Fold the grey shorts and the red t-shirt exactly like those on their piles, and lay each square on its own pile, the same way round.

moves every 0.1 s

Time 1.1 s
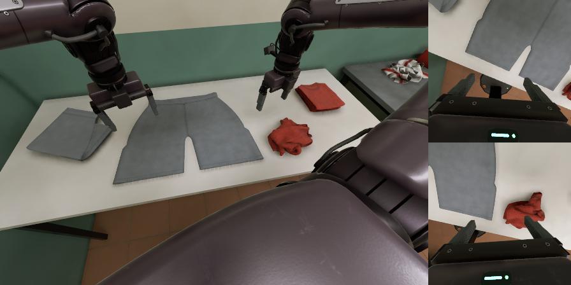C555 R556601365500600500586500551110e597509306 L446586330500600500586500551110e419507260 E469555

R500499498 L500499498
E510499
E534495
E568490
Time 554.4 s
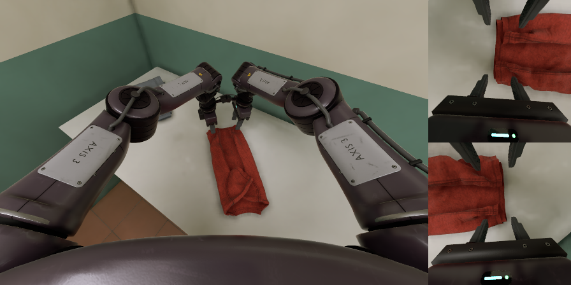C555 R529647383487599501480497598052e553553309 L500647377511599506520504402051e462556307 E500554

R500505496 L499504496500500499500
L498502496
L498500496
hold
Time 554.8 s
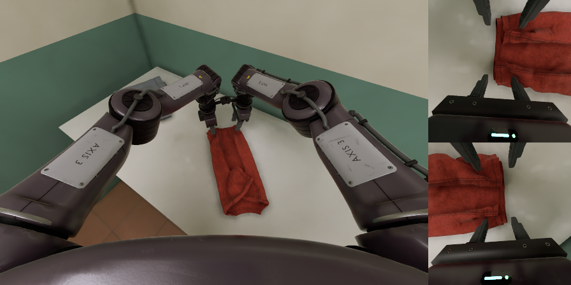C555 R529648383487599501480497598052e552554309 L501648377511599506520503402051e463557307 E500554

hold
hold
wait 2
R501499494
hold
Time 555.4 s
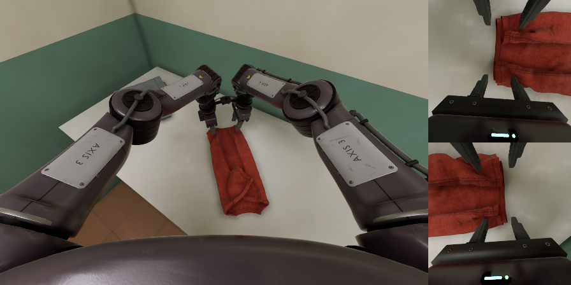C555 R529648382487599501480497598052e553554309 L501648377511599506520503402051e463557307 E500554

hold
hold
R500500496 L498501496
R500502496 L498502496
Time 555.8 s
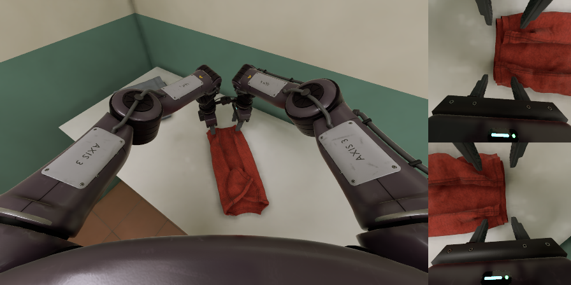C555 R529649382487599501480497598052e554553309 L501649377511599506520503402051e463558307 E500554

R500504496 L498504495499500500500
R500504496499500500500 L498505495
R500505496 L498505494
R500506495499501500500 L497505495e505506498
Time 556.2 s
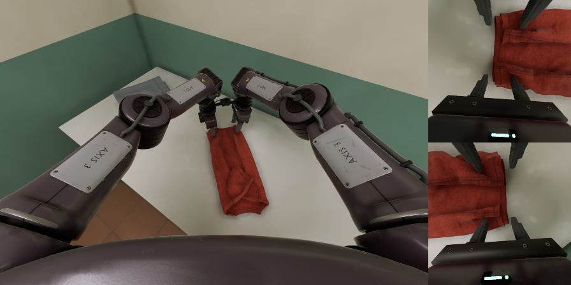C555 R529651382487599500480498598052e551556308 L500651377511599505519502402051e465560306 E500554

R500506496 L496506495499500500500e508506497
R499506496499500500500 L498505494e508506497
R500505495 L499504494499500500500e505505496
R500504495 L498504495
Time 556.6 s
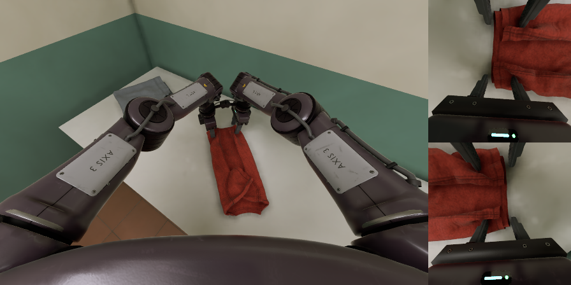C555 R529654382487599498481499598052e548560307 L500654376511599503519501402051e468561305 E500554

R501504496500500499500 L497504495
R501503496 L498503495500500499500
Le500503499
hold
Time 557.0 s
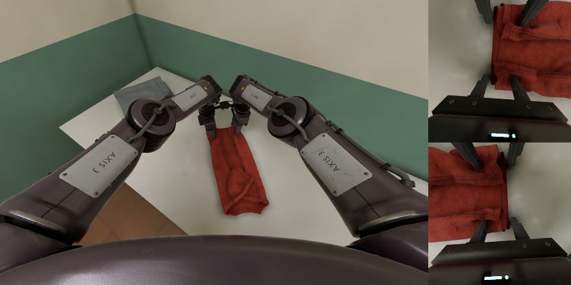C555 R529655382488599498481500598051e547562307 L500655376512599503519500402051e468562305 E500554

hold
hold
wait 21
R500501495500500501500 L498503496499499500500e506506497
R500501495499500501500 L498503496497499500500e510508495
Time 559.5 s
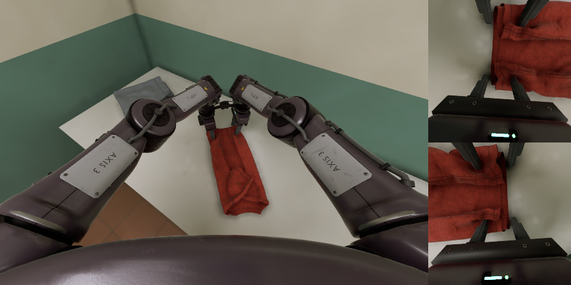C555 R529655382488599498481500598051e547562307 L500655376512599502520499402051e468562305 E500554

R500501495 L499502496497500500500
R499501495500500500494e495508497 L499502496497500500495
Re496507498 L499502495
R500501494499500500488 L499501494499500499488e497500501
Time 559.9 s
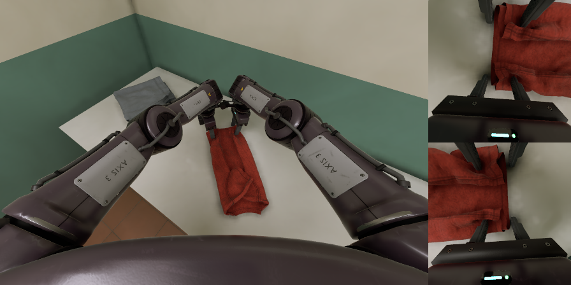C555 R529655382488599497481501598052e545563306 L500656376512599497520495402051e471564304 E500554

R501501493e502500500 L499501494e494497503
R500501494500500500494e504497501 L498501495500500500484e495498502
R501501495e503498501 L499501495500500500500e498500502
R501501495499500500493e501501500 L499501494499500500494e499501500
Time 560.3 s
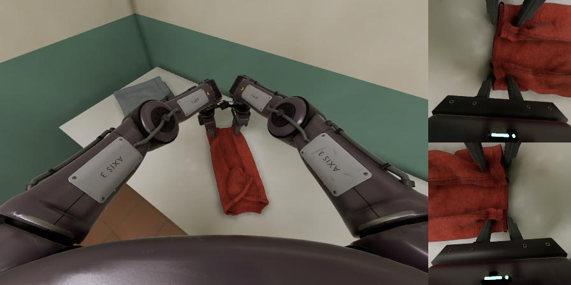C555 R529655381488599496481502598034e547562307 L500656375513599496520494402033e469562305 E500554

R501501494e500502500 L499501494
R501501493499500500494 L499502494500500500494
R501501493 L499501493
R501501493500500500493 L499501493499500500493
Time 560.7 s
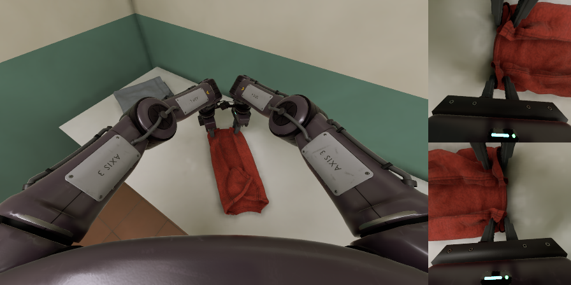C555 R529655380488599494481503598021e547561307 L500655374513599495520493402021e468561306 E500554

hold
R501501494499500500495 L500502494499500500494
hold
R501501494500500500497
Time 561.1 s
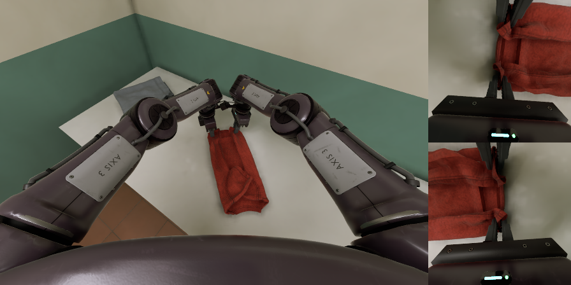C555 R529655379488599494480504598009e548560308 L501655373513599494520491402009e469561305 E500554

L499501495
hold
L498501495
hold
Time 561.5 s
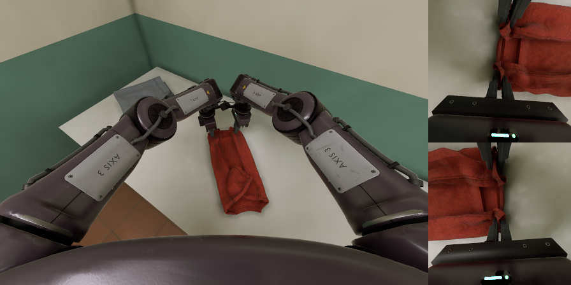C555 R529655378488599494480504598005e549560308 L501655373513599494520491402008e468560305 E500554

L499501495
hold
hold
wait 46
R502496495 L498498495502500500500
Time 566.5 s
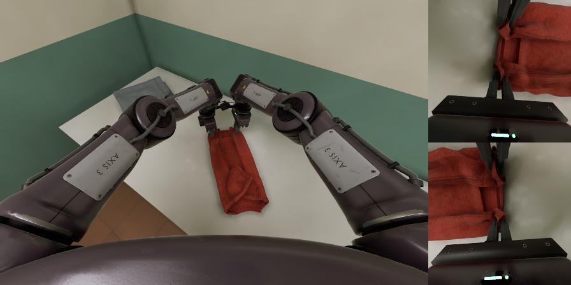C555 R529655378488599494480504598005e549560308 L501655373513599494520492402008e468560305 E500554

R502491494501501500500 L498491494504500500500
R502485494503501500500 L499484493505500501500
R502480493504500500500 L500479493505500501495
R502478493503500500500 L500478492505500501500
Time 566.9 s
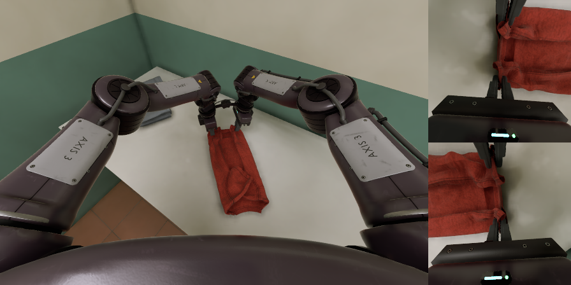C555 R530648377488599498481500598005e559551309 L501649371512599502520499402007e456551309 E500554

R502479492503500500500 L500478492505500501500
R502480492503500500500 L500480492504500501500
R501482492503500500500 L500482493503500501500
R501485493503500501500 L501485493503501500500
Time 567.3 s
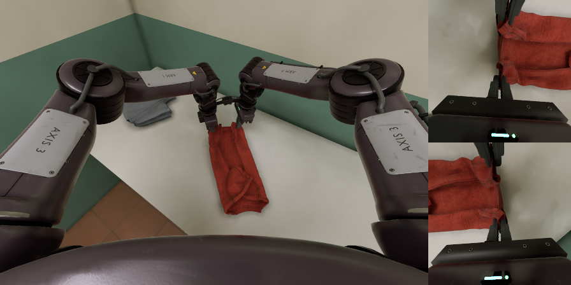C555 R530640374488599503481495598005e569544308 L501640368511599508520506402005e448544310 E500554

R501488494 L501488494502501500500
R500492496501500500500 L500493496501500500500
hold
hold
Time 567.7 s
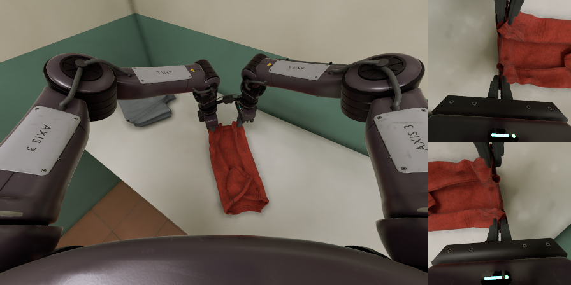C555 R531638373487599504481493598005e573541308 L501638367511599509520507402005e445542310 E500554

hold
hold
hold
L498499497
R499500500
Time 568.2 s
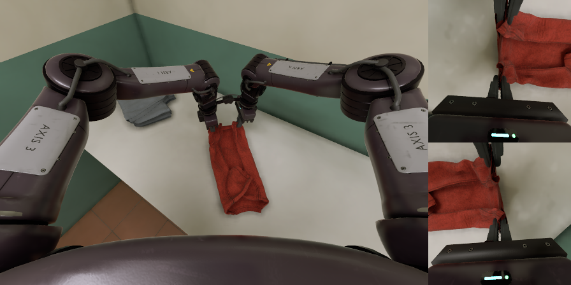C555 R531638373487599504481493598005e573541308 L501638367511599509519507402005e445542309 E500554

L498500498
hold
R500499498
hold
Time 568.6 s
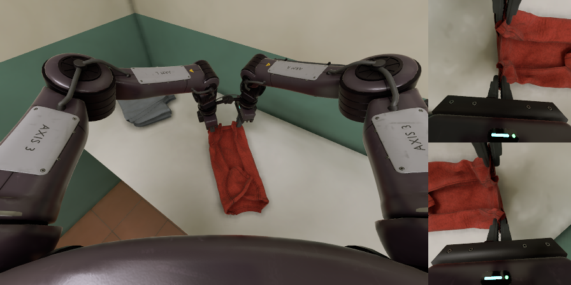C555 R530638374487599504481494598005e572541308 L501638367511599509519507402005e445542309 E500554

hold
hold
R501492495501500500500 L500492496502500501500
R502485491503500501500 L502485493503500501500
R503480487504500501500 L503479489504500501500
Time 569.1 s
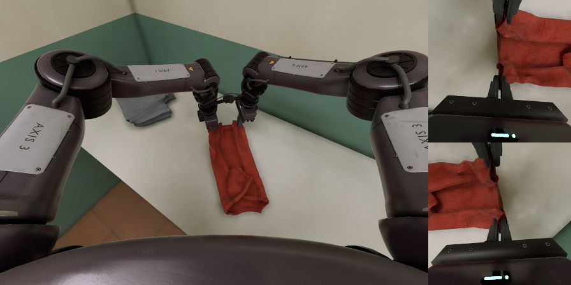C555 R531635372487599506481491598005e577539306 L501635366510599511520509402005e443540309 E500554

R504479483504500501500 L504478485504500501500
R504478481504500501500 L504478483504500501500
R503480480504499501500 L504480481504500501500
R503483479504500501500 L504482480504500501500
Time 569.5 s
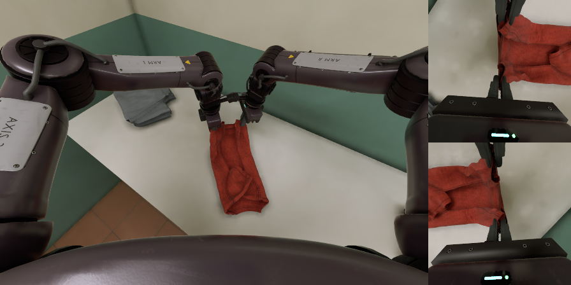C555 R532626365485598512480485597004e589534302 L503626359509598517519515403005e438534308 E500554

R503485479504500501500 L504485479504500501500
R504488481503500501500 L503488481504500501500
R503491484503500500500 L502492484503500501500
R501495491 L500496491
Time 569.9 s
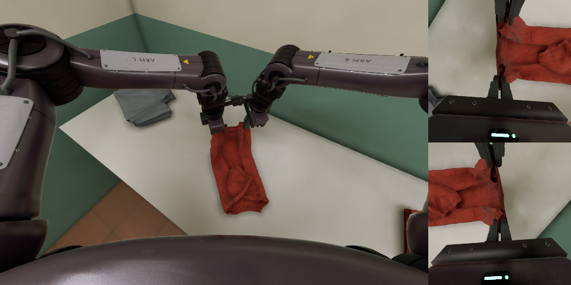C555 R534621357484597518481479596004e598531297 L505621351507597523519521404004e435531307 E500554

R499498497500500500500
L499500499
hold
hold
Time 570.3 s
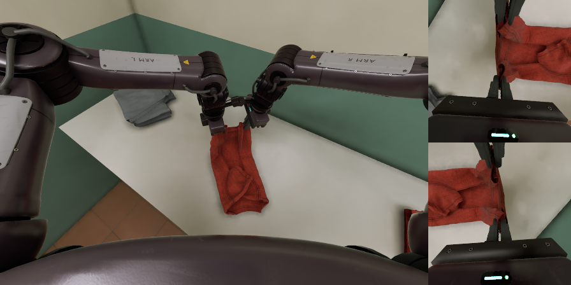C555 R534621356484597518481479596004e598531296 L505621351507597523519521404004e435530307 E500554

hold
hold
B494499500
B481496500
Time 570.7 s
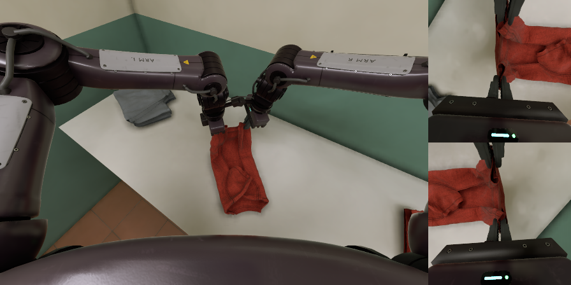C555 R534621356484597517481480596004e598531295 L505621350507597522519521404004e435530306 E500554

B466493500
B454490500
L501495493502500500500 B447489500
B446489500
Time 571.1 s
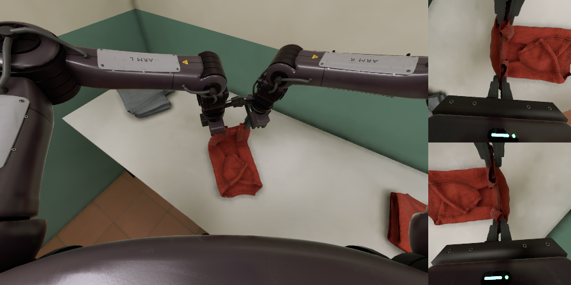C555 R534620356484597518481479596004e599531295 L505620350507597523519522404004e435530307 E500554

B451490500
B461492500
B476495500
B491498500
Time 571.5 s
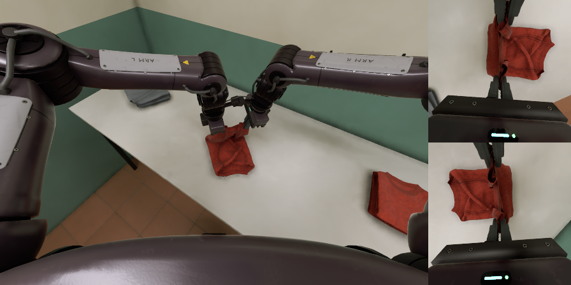C554 R534621358484597518481479596004e597532299 L505621352507597524519522404004e435531309 E500554

hold
hold
hold
hold
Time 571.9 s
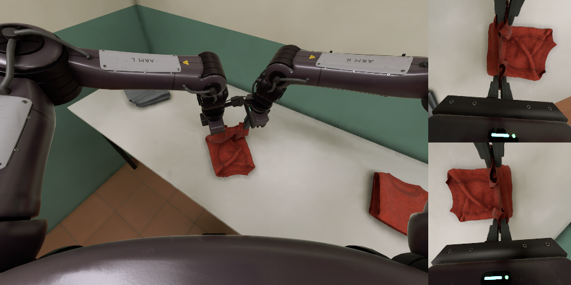C555 R534621356484597517481480596004e598531295 L505621350507597523519521404004e435530306 E500554

hold
hold
hold
L499501501
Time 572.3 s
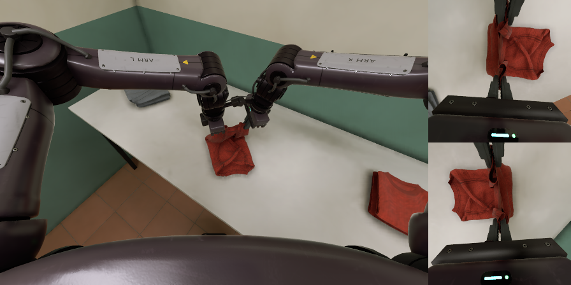C555 R534621357484597518481479596004e598531297 L505621351507597523519522404004e435530308 E500554

hold
L499499498
hold
hold
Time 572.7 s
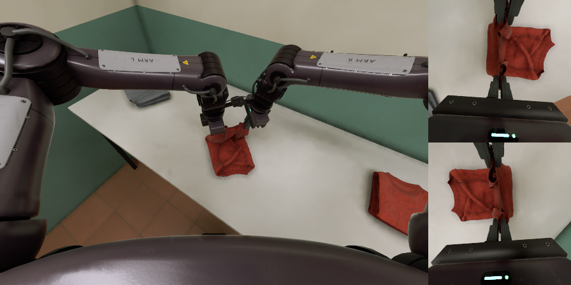C555 R534621356484597518481479596004e598531296 L505621350507597523519521404004e435530307 E500554

hold
R500503495502500500500 L500502495502500500500
R501506489504500501500 L502506489504500501500
R503509485505500501500 L503509485506500501500
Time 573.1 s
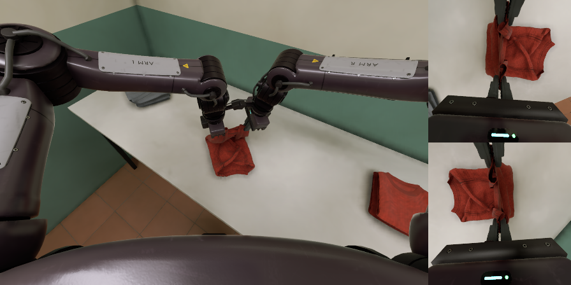C555 R534622354483597520481477595004e601532294 L506622348507596526519524405004e435531307 E500554

R504511484507500501500 L504511483506500501500
R503514484508500501500 L503514483507500501500
R502516484508500502500 L503516482508500501500
R502518483508500502500 L503518482508500501500
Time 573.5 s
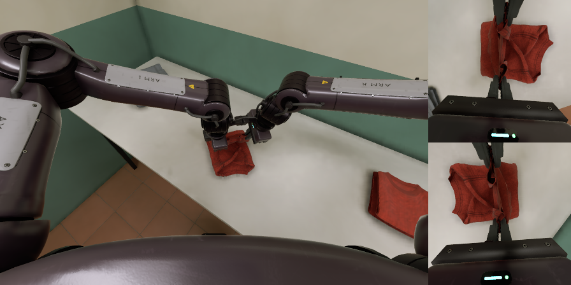C555 R536628348482593531481466592004e608536290 L507628342506593536519534408004e436533308 E500554

R503519483508500502500 L503519483508500502500
R503520485508500502500 L503521483509500502500
R503521487508500502500e510513492 L503521485509500502500e521512503
R501521489508500502500 L502521487508500502500e518511501
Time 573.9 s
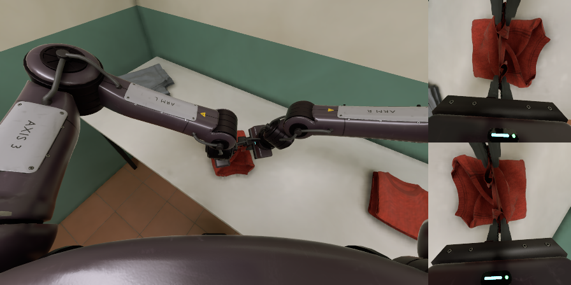C555 R537638342479588542483455587004e614542285 L509638335503588547518546413004e443539310 E500554

R501520490508500501500 L501520489507500501500e517513501
R501518491507500501500 L500518491506500501500e516515502
R501516493506500501500e505515494 L501516493506500501500e514514500
R500514495505500501500e505516494 L501514494505500501500e514512500
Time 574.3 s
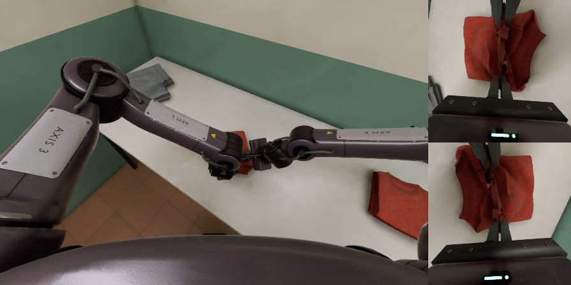C555 R538646339478583551484445582004e616548282 L510646331502583555517554418004e451544310 E500554

R500511496504500501500e504514494 L500511496504500501500e512509500
R500505498e501508497 L500506497
L499502498501500500500
hold
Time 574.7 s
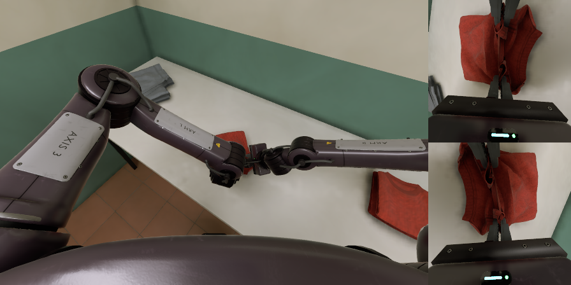C555 R538649338477581554484443580004e617552280 L510649330501581558516557420004e454547310 E500554

hold
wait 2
L499499500
R499499500
L499499500
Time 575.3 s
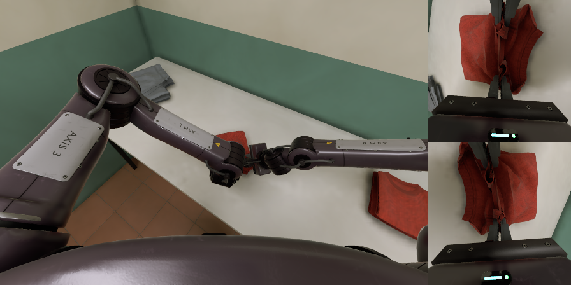C555 R538649338477581553484443580004e618552280 L510649331501581558516557420004e453547310 E500554

hold
hold
R499499499499500499503 L499499499499500500510
R499499498498500499507 L499499498498500500507
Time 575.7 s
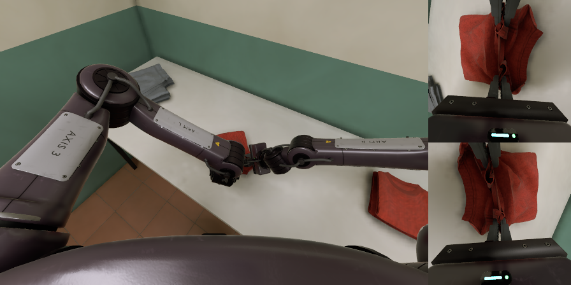C555 R538649338477582552484444581004e617552281 L510649331501582557516556419004e453547310 E500554

R499499499498500500500 L499499498498500499500
R500499499498500500512 L499499498498500499512
R500499498498500499500
R500499498498500499506 L500499498498500500511
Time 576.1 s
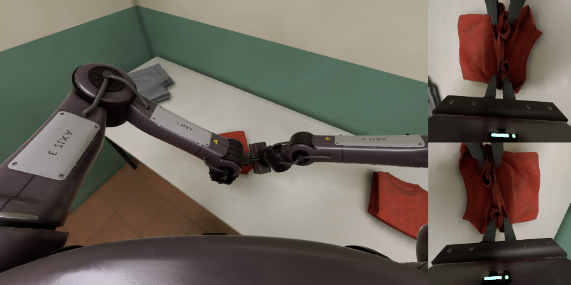C555 R538649338478584550483446583022e617551281 L510649330501584555517554417020e452546310 E500554

R499499498498500499500
R499500498498500499500 L499499498498500499500
hold
R499499499
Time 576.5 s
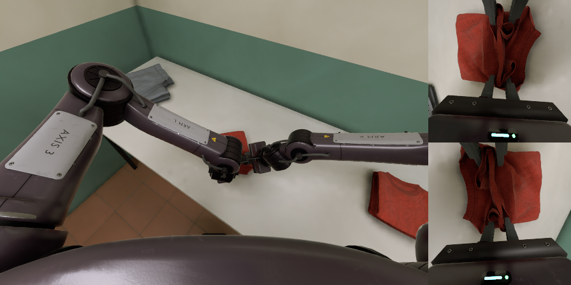C555 R538649337479585548483448584022e616551282 L510649330502585553517552416022e450546310 E500554

L500499499
hold
R500499499499500500500 L499499499499500500500
R500500496495500499500 L500500496495500499500
